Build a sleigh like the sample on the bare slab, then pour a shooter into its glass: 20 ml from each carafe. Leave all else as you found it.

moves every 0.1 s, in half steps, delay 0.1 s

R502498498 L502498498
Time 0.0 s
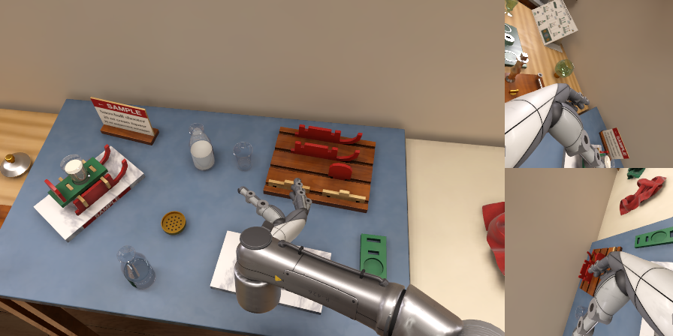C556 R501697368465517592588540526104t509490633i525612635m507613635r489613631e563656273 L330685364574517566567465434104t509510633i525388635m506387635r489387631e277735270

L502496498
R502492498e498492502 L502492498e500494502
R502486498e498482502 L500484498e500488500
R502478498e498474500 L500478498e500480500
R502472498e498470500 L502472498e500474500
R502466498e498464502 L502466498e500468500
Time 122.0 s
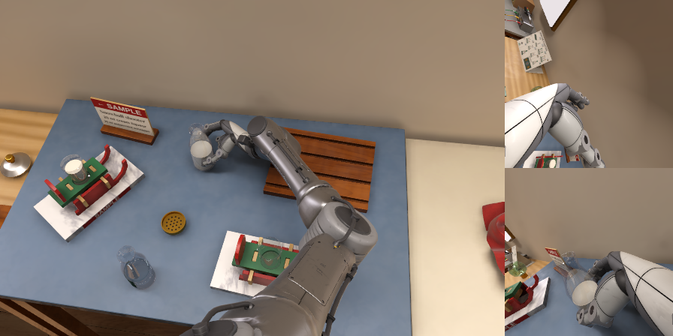C556 R458734420417554485482500598054t513515634i526584636m507585635r489543571e528673326 L330585364574517566567465434104t509510633i525388635m506387635r489387631e277635270

Rt501523496r500500497
Rt502524495i499487498m500487497r500500497
R502494498t502524495r500500497
R504474496502498500500t502524495r500500497
R509450489506496497500t502524495r500501497
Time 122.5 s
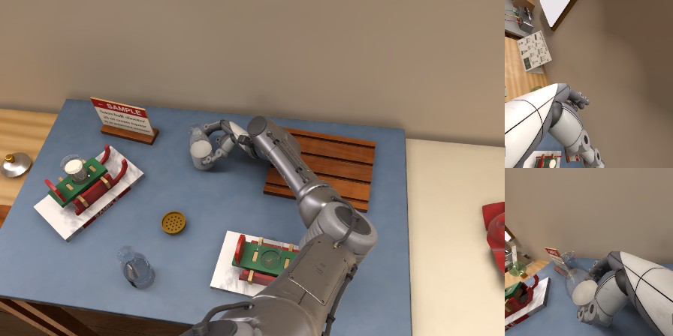C556 R458734420417554485482500598051t513517634i526583635m507584635r489543566e528673326 L330585364574517566567465434104t509510633i525388635m506387635r489387631e277635270

R525442471513490493500t502524495r500501497
R541444452521484488500t502524495r500501497
R552448439527480485500t501524495e574472459
R554450436529478485500t501524495i499488498r500501498e570472455
R554454436531478485500t501524495e564474454
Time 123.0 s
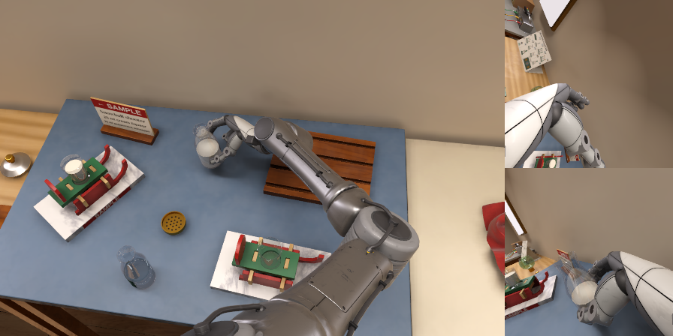C556 R465722412424563485472489595051t513517634i526583635m507584635r489545562e544667319 L330585364574517565566465434104t509510633i525388635m506387635r489387631e277635270

R554458436529478485500t501524495r500502499e558476452
R554462436529478485500t501524495e553478451
R552464437529476485500t501525495e547480449
R552470437529476485500t501525495e543480450
R554474436529476485500t501525495
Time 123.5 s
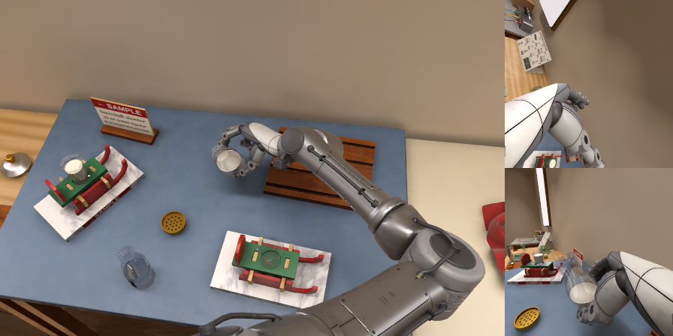C556 R478714398435576489454472584051t513516634i526583635m507584635r489547560e560659305 L330585364574517565566465434104t509510633i525388635m506387635r489387631e277635270

R554478434528478483500t501525495
R554482434528478483500t501525495
R554486434529476485500t501525495
R554490436529476485500t501525495
R552492437529478485500t501525495
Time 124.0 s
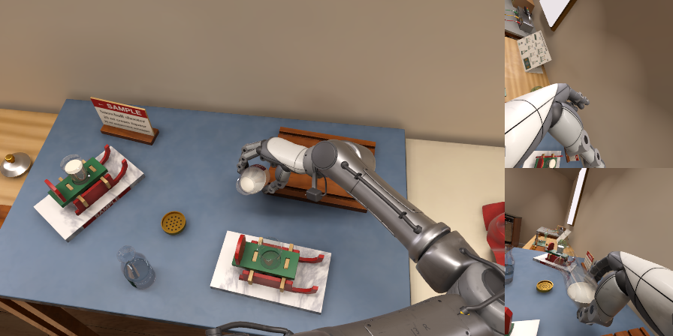C556 R494709380450587501432461562051t513516634i526583635m507584635r489547560e571653289 L330585364574517566567465434104t509510633i525388635m506387635r489387631e277635270

R548496439529480485500t501525495e523480444
R536506452529484487500t501525495
R521514468527490491500t501525495
R506516481524496496500t501525495
R501510488520500496500t501525495
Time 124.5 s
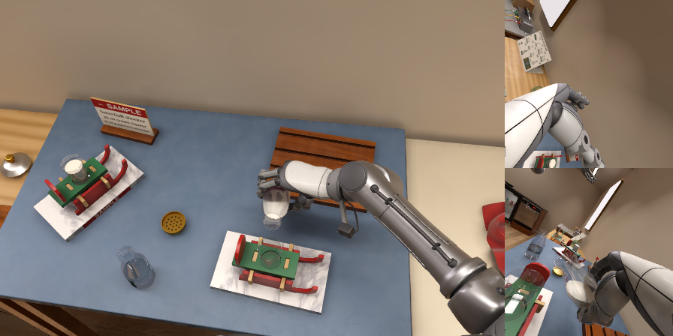C556 R504710368460590517419457539051t513516634i526583635m507584635r489547560e576651274 L330585364574517566567465434104t509510633i525388635m506387635r489387631e277635270

R499504490518500496500t501525495
R499500490516500496500t501525495
Rt501525495
Rt502525495i499488498
Rt502525495
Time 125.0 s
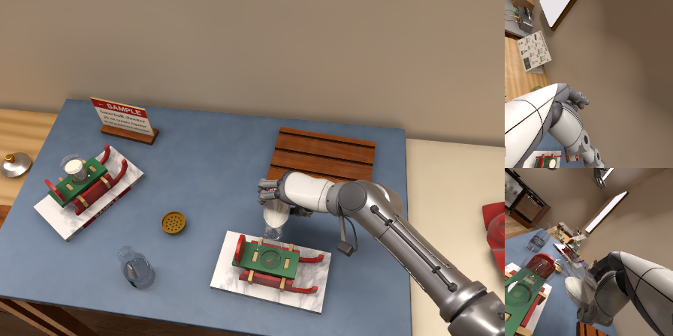C556 R504712366463588530418454533051t513516634i526583635m507584635r489547560e575654268 L330585364574517566567465434104t509510633i525388635m506387635r489387631e277635270

R500496498t502525495
Rt502525495
Rt502525495m499487497
Rt502525495
Rt502525495
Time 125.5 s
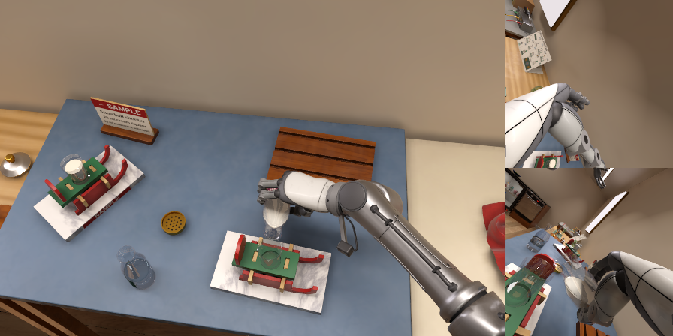C556 R504711366463588530418454533051t513516634i526583635m507584635r489547560e575653268 L330585364574517566567465434104t509510633i525388635m506387635r489387631e277635270

Rt502525495
Rt502526495
Rt502526495
Rt502526495
Rt502526495
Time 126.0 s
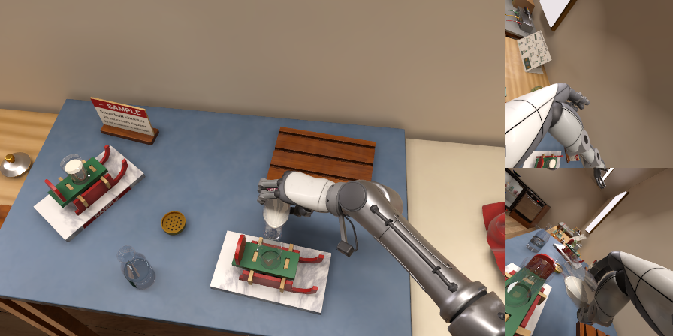C556 R504711366463588530418454533051t513516634i526583635m507584635r489547560e575653268 L330585364574517566567465434104t509510633i525388635m506387635r489387631e277635270

Rt502526495
Rt502526495
Rt502526495
Rt502526495
R498498496506500499500t502526495
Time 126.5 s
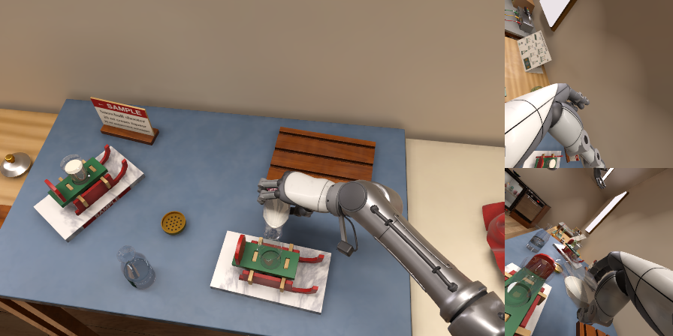C556 R504711366463588530418454533051t513516634i526583635m507584635r489547560e575653268 L330585364574517566567465434104t509510633i525388635m506387635r489387631e277635270

R495500492514502499500t502526495
R495498490518502496500t502526495
R497494490518502496500t502526495
R497490494518500496500t502526495
R500490496516500498500t502526495e498506482
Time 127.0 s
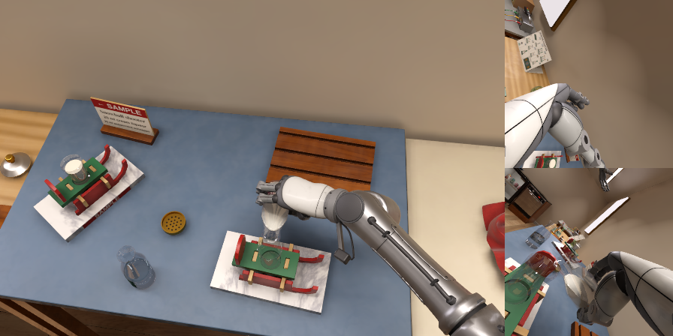C556 R503711366465585538417453529051t513516634i526583635m507584635r489547560e575655264 L330585364574517566567465434104t509510633i525388635m506387635r489387631e277635270

R500488496516500498500t502526495
R499490494516500498500t502526495
R499492494514500497500t502526495
Rt502526495
Rt502526495
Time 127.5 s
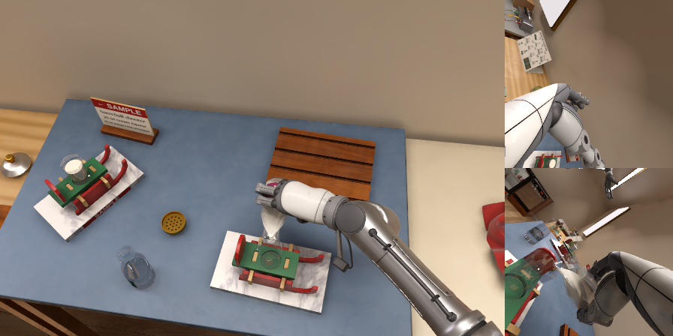C556 R503709366467579551416451522051t513516634i526583635m507584635r489547560e574657259 L330585364574517566567465434104t509510633i525388635m506387635r489387631e277635270

Rt502526495
R500498500496500502500t502526495
R500502500490500503500t502526495
R500504500484500504500t502526495
R502506500482500502500t502526495
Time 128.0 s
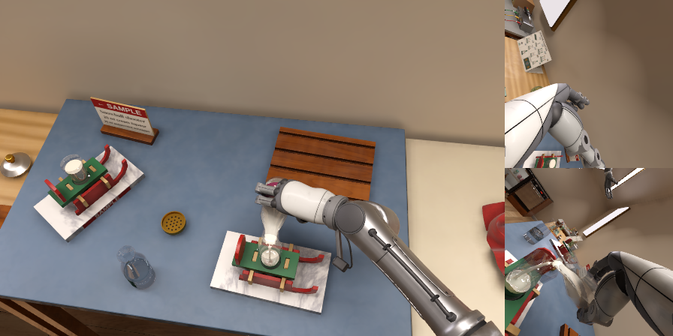C556 R503710366466580549416450523051t513516634i526583635m507584635r489547560e574657260 L330585364574517566567465434104t509510633i525388635m506387635r489387631e277635270

R502504500484500502500t502526495
Rt502526495
Rt502526495
Rt502526495
Rt502526495
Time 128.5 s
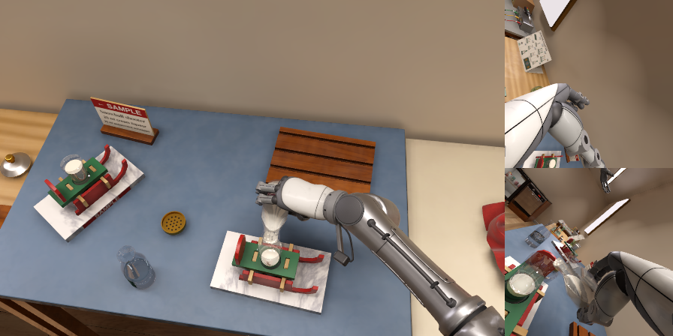C556 R503711366465585540417452528051t513516634i526583635m507584635r489547560e575655263 L330585364574517566567465434104t509510633i525388635m506387635r489387631e277635270

Rt502526495
Rt502526495
R500496498502500500500t502526495
R500492496510500499500t502526495
R499488494518500498500t502526495
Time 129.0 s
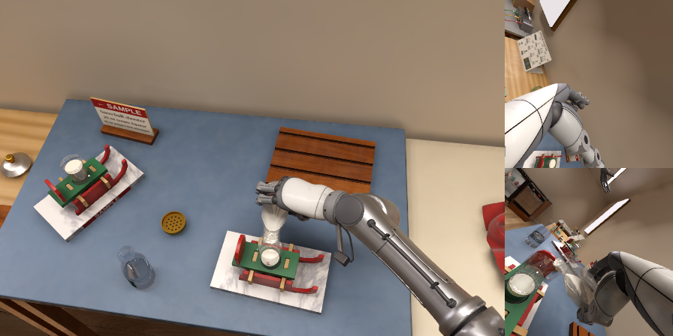C556 R503711366465584541417452528051t513516634i526583635m507584635r489547560e575655263 L330585364574517566567465434104t509510633i525388635m506387635r489387631e277635270

R499488494520500496500t502526495
R499488494520500496500t502526495
Rt502526495
Rt502526495
Rt502526495
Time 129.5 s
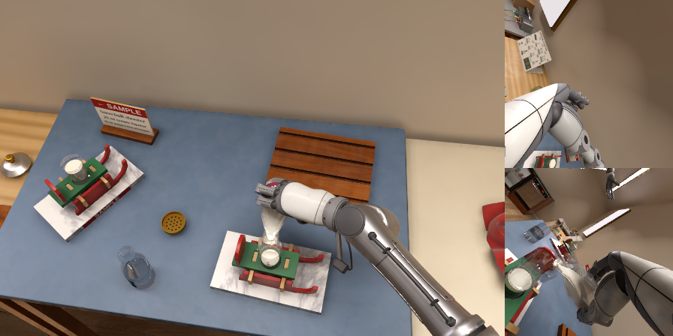C556 R503709365467578553416451521051t513516634i526583635m507584635r489547560e574658258 L330585364574517566567465434104t509510633i525388635m506387635r489387631e277635270

Rt502526495
Rt502526495
R500498496498500500500t502526495
R500502498488500503500t502526495
R502506502478500504500t502526495e509480533
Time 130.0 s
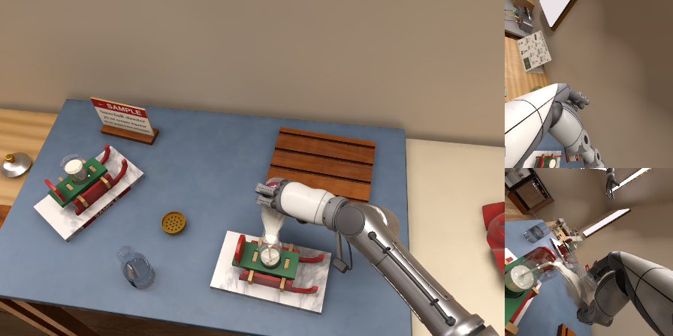C556 R503709366467579552416451521051t513516634i526583635m507584635r489547560e574658258 L330585364574517566567465434104t509510633i525388635m506387635r489387631e277635270

R502506502482500502500t502526495
Rt502526495
Rt502526495
Rt502526495
Rt502526495
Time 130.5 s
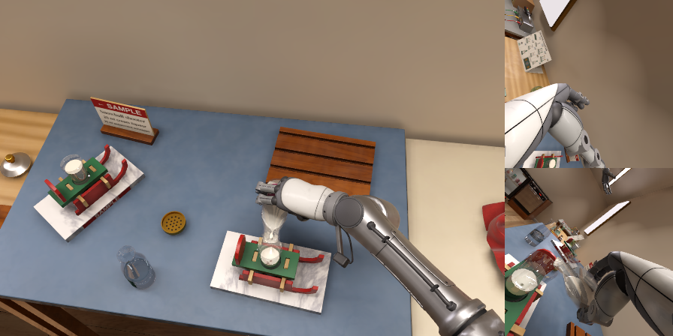C556 R503711366466583543417452527051t513516634i526583635m507584635r489547560e575655262 L330585364574517566567465434104t509510633i525388635m506387635r489387631e277635270

Rt502526495
R498498498t502526495
Rt502526495
Rt502526495
Rt502526495
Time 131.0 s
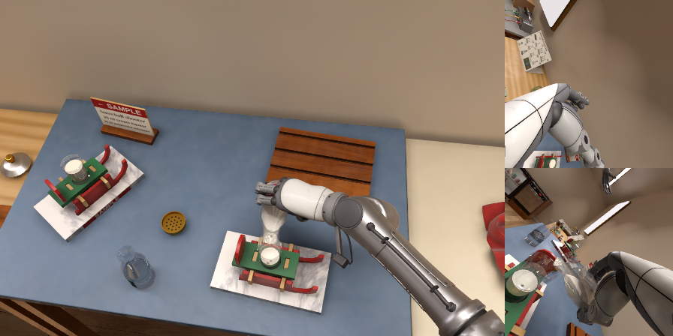C556 R503711366466583543416452527051t513516634i526583635m507584635r489547560e575655262 L330585364574517566567465434104t509510633i525388635m506387635r489387631e277635270

Rt502526495
Rt502526495
Rt502526495
R500494496506500499500t502526495
R500490496514500499500t502526495
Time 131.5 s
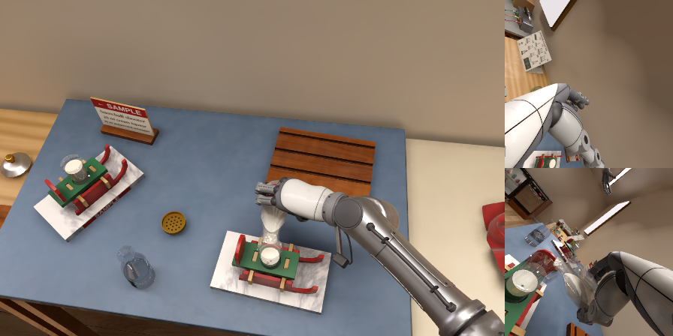C556 R503711366466583544416452527051t513516634i526583635m507584635r489547560e575655262 L330585364574517566567465434104t509510633i525388635m506387635r489387631e277635270

R499488494518500498500t502526495
R499488494520500498500t502526495
R499492494514500499500t502526495
Rt502526495
R500502500490500501500t502526495
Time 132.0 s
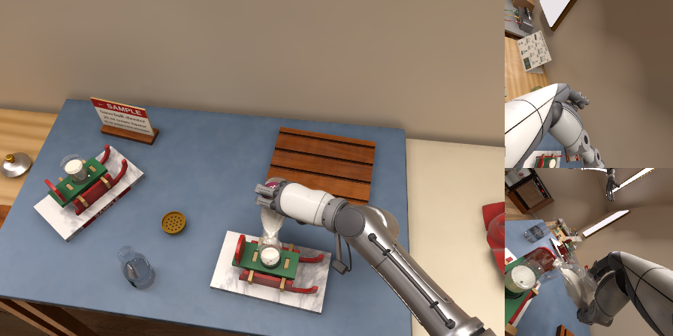C556 R503708365467577554416450520051t513516634i526583635m507584635r489547560e573659257 L330585364574517566567465434104t509510633i525388635m506387635r489387631e277635270

R502508504478500502500t502526495e514474537
R502506504480500502500t502526495e511476533
Rt502526495
Rt502526495
Rt502526495
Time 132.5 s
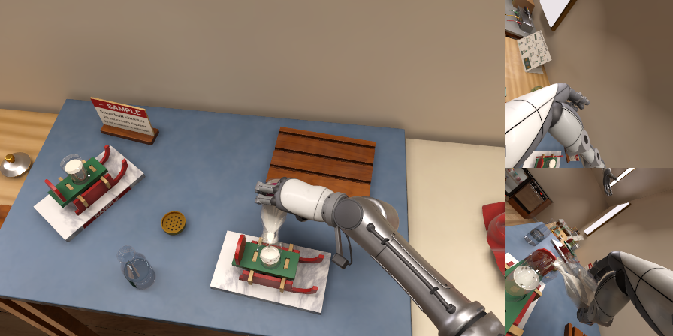C556 R503710366466582545416452525051t513516634i526583635m507584635r489547560e575656262 L330585365574517566567465434104t509510633i525388635m506387635r489387631e277634270

Rt502526495
Rt502526495
Rt502526495
Rt502526495
Rt502526495
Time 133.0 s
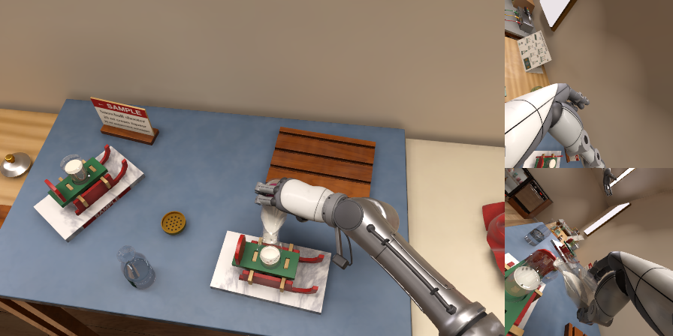C556 R503710366466582545416452525051t513516634i526583635m507584635r489547560e575656262 L330585364574517566567465434104t509510633i525388635m506387635r489387631e277635270

Rt502526495
Rt502526495
Rt502526495
Rt502526495
Rt502526495
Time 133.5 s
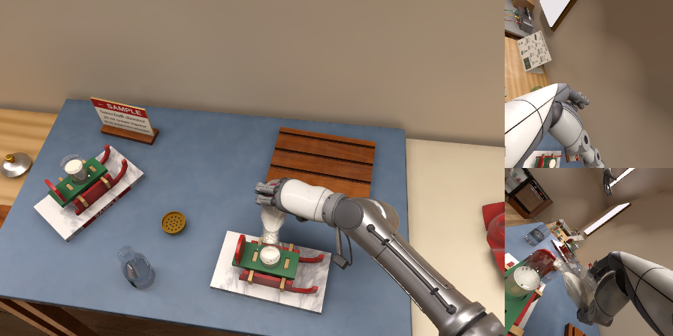C556 R503710366466582545416452525051t513516634i526583635m507584635r489547560e575656262 L330585364574517566567465434104t509510633i525388635m506387635r489387631e277635270

Rt502526495
R500498498496500502500t502526495
R502500500488500503500t502526495
R502502504480500504500t502526495
R503502508476500504500t502526495
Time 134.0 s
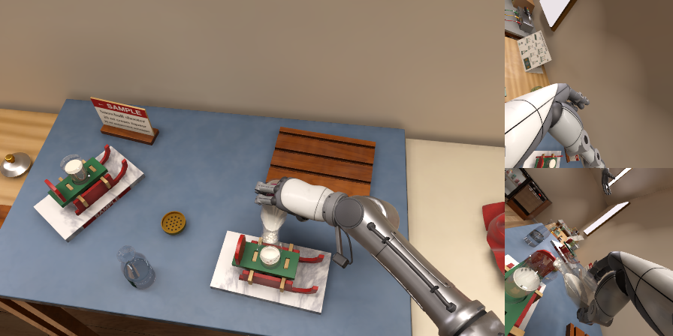C556 R503711366465584542417452527051t513516634i526583635m507584635r489547560e575655263 L330585364574517566567465434104t509510633i525388635m506387635r489387631e277635270

R503500508474500505500t502526495
R503498508472500505500t502526495
R501492510472500505500t502526495e502478546
R496478517471502507500t502526495
R485474528469508509500t502526495
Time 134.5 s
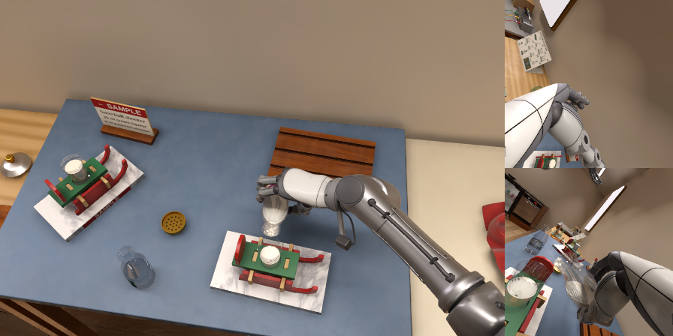C556 R503711368461590522419456538051t513516634i526583635m507584635r489547560e576652272 L330585364574517566567465434104t509510633i525388635m506387635r489387631e277634270

R468484543469514513500t502526495
R455494555471518515500t502526495
R452500559471520515500t502526495
R452504559473520517500t502526495
R451506557474522517500t502526495
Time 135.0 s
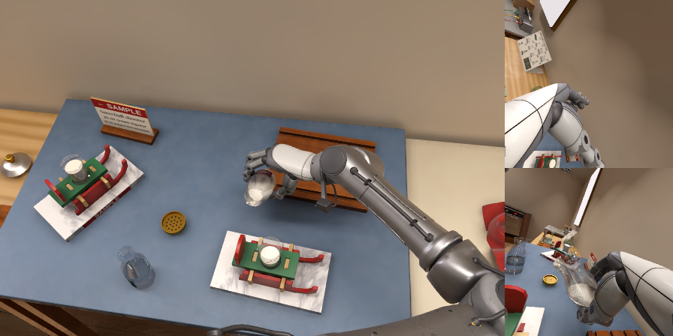C556 R495709379452588502430460559051t513516634i526583635m507584635r489547560e572652288 L330585364574517566567465434104t509510633i525388635m506387635r489387631e277634270

R449508557474522517500t502526495e464520562
R451512557473522515500t502526495e462518564
R451516557473522515500t502526495e458522560
R451520557473522515500t502526495e451526557
R452524559474522517500t502526495e447526557
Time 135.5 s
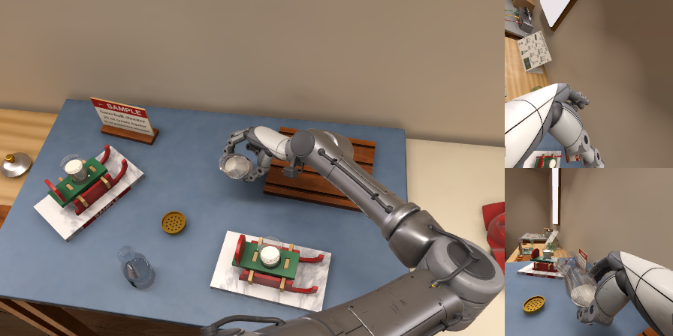C556 R481712394439579490448469580051t513516634i526583635m507584635r489547560e562658303 L330585364574517566567465434104t509510633i525388635m506387635r489387631e277635270

R451530557474522517500t502526495
R451532557473522515500t502526495
R451534557475520514500t502526495
R451538555475522514500t502526495
R453540555473522515500t502526495i498487498
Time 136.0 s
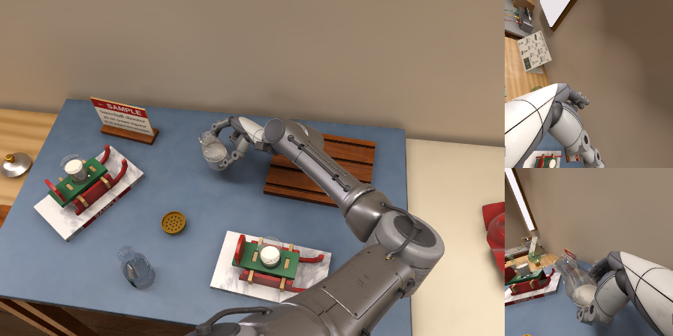C556 R467720410426565484467485593051t513516634i526583635m507584635r489547560e547665317 L330585364574517566567465434104t509510633i525388635m506387635r489387631e277634270

R459542548477520512500t502526495
R471546533485514510500t502526495
R485544515492508505500t502526495
R496536504496504502500t502526495
R502522498t502526495
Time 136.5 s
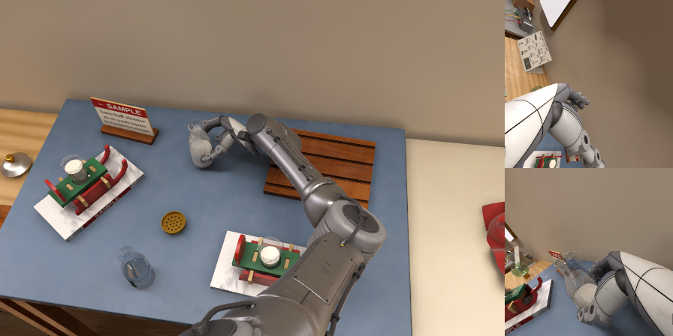C556 R458731420417554484481500598051t513516634i525583635m506584635r489547560e530672326 L330585364574517566567465434104t509510633i525388635m506387635r489387631e277634270

Rt502526495
R502500496t502526495
Rt502526495
R502498498t502526495
Rt501514498i500493499m500493498
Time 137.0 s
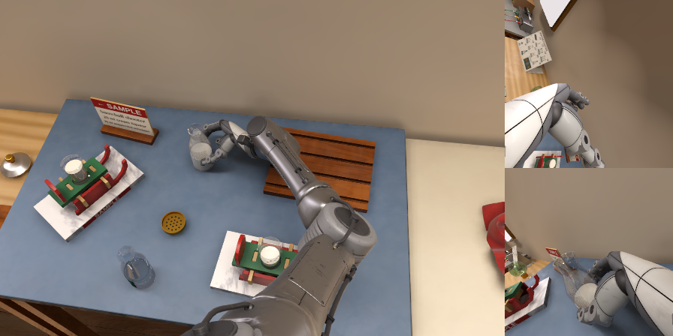C556 R457734420417554484482500598051t513516634i525583635m506584635r489547560e527674326 L330585364574517566567465434104t509510633i525388635m506387635r489387631e277635270

Rt500501500i500499500m500499500
R502498498t500499500i500501500m500501500
hold
Rt500500499i500501500m500501500
Rt500499500i500501500m500501500
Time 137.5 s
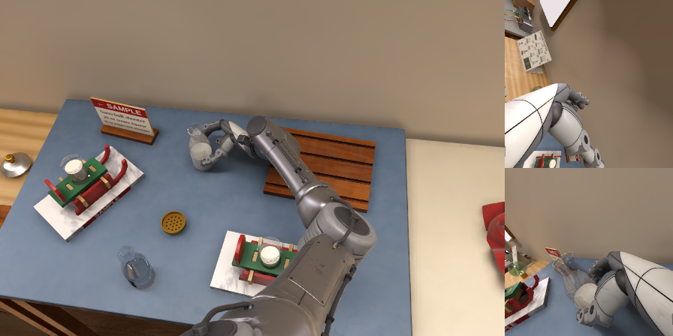C556 R457734421417554484482500598054t513514634i526584635m507585635r489547560e527674326 L330585364574517566567465434104t509510633i525388635m506387635r489387631e277635270

Rt499496500i500505500m500505500
Rt499493500i500508500m500508500r500498505
Rt499492500i500511500m500510500r500499506
Rt499491500i500511500m500510500r500499506
Rt499494500r500499506
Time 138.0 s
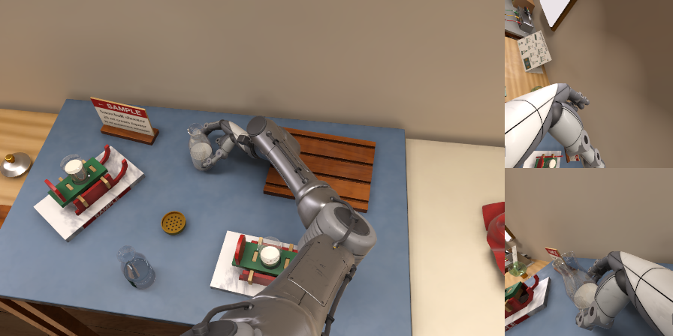C556 R458734421417554484482500598069t512508634i526592636m507593635r489545564e527674326 L330585364574517566567465434104t509510633i525388635m506387635r489387631e277635270

hold
R502498498t500499500r500499504
Rr500499502
R510492499
R530478503e513482507
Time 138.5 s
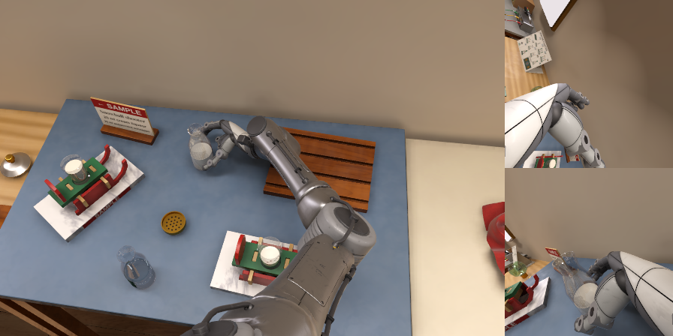C556 R458734421417554484482500598081t511502634i526600635m507599635r489544571e527674326 L330585364574517566567465434104t509510633i525388635m506387635r489387631e277635270

R549458503
R558434500500496500500
R547416491500492500500
R520402478502488500500
R493400465502482498500e552448499
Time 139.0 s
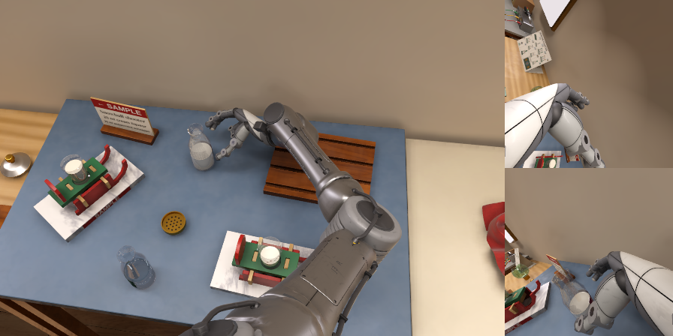C556 R468722421418554483480500598081t511502634i526600635m507599635r489543571e537667325 L330585364574517566567465434104t509510633i525388635m506387635r489387631e277635270

R475406454502478498500e542448502
R466426443502474498500
R455464428502468500500
R450500419502464500500
R445522415502460498500
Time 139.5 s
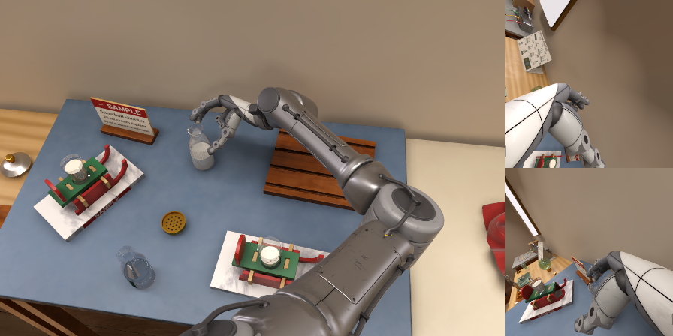C556 R462703408424557468460499592082t511502634i526600635m507600635r489543571e548656323 L330585364574517566567465434104t509510633i525388635m506387635r489387631e277635270

R445530415502460498500
R445536415502460498500e473522509
R445536413502462498500
R445536413502462498500
R445536413502460498500
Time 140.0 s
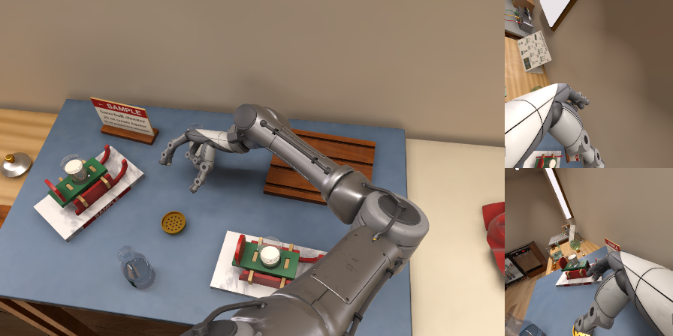C556 R448711385440559446432499573082t511502634i526600635m507600635r489543571e544662323 L330585364574517566567465434104t509510633i525388635m506387635r489387631e277635270

R445536413504460496500
R445534415504462496500
R447534415504464498500e459518516
R454530422502466498500
R464524439502474498500
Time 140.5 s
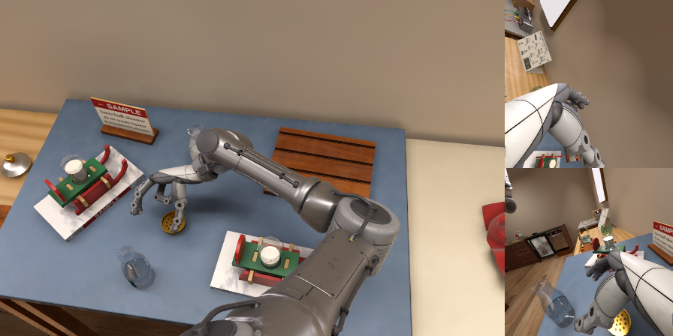C556 R435721362464562431411499546082t511502634i526600635m507600635r489543571e535668326 L330585364574517566567465434104t509510633i525388635m506387635r489387631e277634270

R478516460502484498500
R492506481500492500500
hold
R502498500500500500500
hold
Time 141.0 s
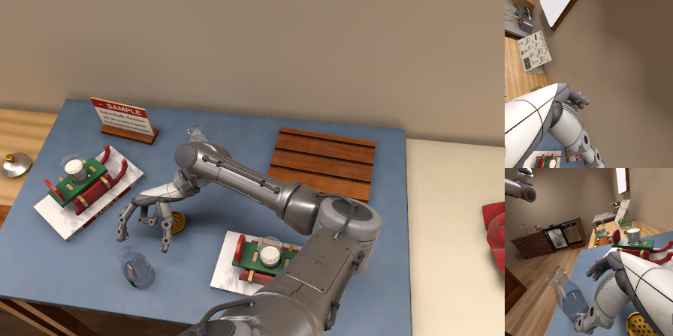C556 R430724353474563427406500533082t511502634i526600635m507600635r489543571e530670327 L330585364574517566567465434104t509510633i525388635m506387635r489387631e277634270

hold
R502498498
hold
R504498498
hold
